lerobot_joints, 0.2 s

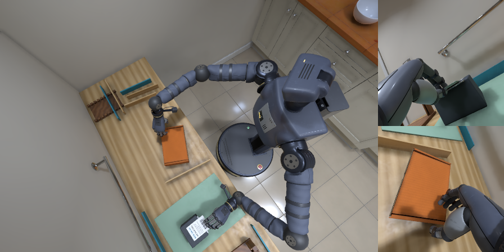R joints 78 22 -71 55 92 -79 -39, 643 -121 939, -16 -17 -97, 32 92 -21, 50, tips 15 15 124, 21 79 126, 4 80 125, -12 80 122, -27 82 110. L joints 35 72 -87 110 -55 -87 130, 505 443 892, 80 40 -45, -41 -20 -89, 0, tips 15 -42 124, 21 -53 125, 4 -54 125, -13 -52 122, -28 -50 109. Torso joints 689. Base. Camera 512 248 1995, -1 -31 -95, -98 18 -5
{"right_j1.pos": 77.8, "right_j2.pos": 22.1, "right_j3.pos": -71.2, "right_j4.pos": 55.4, "right_j5.pos": 92.3, "right_j6.pos": -78.8, "right_j7.pos": -39.1, "right_grip.pos": 52, "right_thumb_x.pos": 15.2, "right_thumb_y.pos": 14.5, "right_thumb_z.pos": 124.4, "right_index_x.pos": 21.0, "right_index_y.pos": 79.1, "right_index_z.pos": 125.6, "right_middle_x.pos": 4.0, "right_middle_y.pos": 79.7, "right_middle_z.pos": 125.2, "right_ring_x.pos": -12.3, "right_ring_y.pos": 80.1, "right_ring_z.pos": 121.7, "right_little_x.pos": -27.1, "right_little_y.pos": 82.0, "right_little_z.pos": 109.7, "left_j1.pos": 34.6, "left_j2.pos": 71.8, "left_j3.pos": -86.8, "left_j4.pos": 109.7, "left_j5.pos": -54.8, "left_j6.pos": -86.8, "left_j7.pos": 129.5, "left_grip.pos": 0, "left_thumb_x.pos": 14.8, "left_thumb_y.pos": -42.1, "left_thumb_z.pos": 123.8, "left_index_x.pos": 20.5, "left_index_y.pos": -53.5, "left_index_z.pos": 125.4, "left_middle_x.pos": 4.2, "left_middle_y.pos": -54.0, "left_middle_z.pos": 124.6, "left_ring_x.pos": -13.2, "left_ring_y.pos": -51.6, "left_ring_z.pos": 121.6, "left_little_x.pos": -27.8, "left_little_y.pos": -50.4, "left_little_z.pos": 109.4, "t1.pos": 688.9, "forward.pos": 0.0, "left.pos": 0.0, "turn_left.pos": 0.0}

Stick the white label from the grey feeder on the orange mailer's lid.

{"right_j1.pos": 77.8, "right_j2.pos": 22.1, "right_j3.pos": -71.2, "right_j4.pos": 55.3, "right_j5.pos": 92.3, "right_j6.pos": -78.8, "right_j7.pos": -39.2, "right_grip.pos": 52, "right_thumb_x.pos": 15.1, "right_thumb_y.pos": 14.9, "right_thumb_z.pos": 124.4, "right_index_x.pos": 21.0, "right_index_y.pos": 79.1, "right_index_z.pos": 125.6, "right_middle_x.pos": 4.0, "right_middle_y.pos": 79.5, "right_middle_z.pos": 125.1, "right_ring_x.pos": -12.3, "right_ring_y.pos": 79.9, "right_ring_z.pos": 121.6, "right_little_x.pos": -27.2, "right_little_y.pos": 82.1, "right_little_z.pos": 109.7, "left_j1.pos": 35.2, "left_j2.pos": 75.0, "left_j3.pos": -85.6, "left_j4.pos": 115.0, "left_j5.pos": -53.4, "left_j6.pos": -86.6, "left_j7.pos": 127.1, "left_grip.pos": 0, "left_thumb_x.pos": 16.8, "left_thumb_y.pos": -57.5, "left_thumb_z.pos": 117.5, "left_index_x.pos": 20.2, "left_index_y.pos": -44.1, "left_index_z.pos": 121.8, "left_middle_x.pos": 4.4, "left_middle_y.pos": -50.8, "left_middle_z.pos": 123.0, "left_ring_x.pos": -12.5, "left_ring_y.pos": -49.1, "left_ring_z.pos": 120.5, "left_little_x.pos": -27.6, "left_little_y.pos": -51.0, "left_little_z.pos": 109.3, "t1.pos": 689.0, "forward.pos": -0.2, "left.pos": 0.0, "turn_left.pos": 0.0}
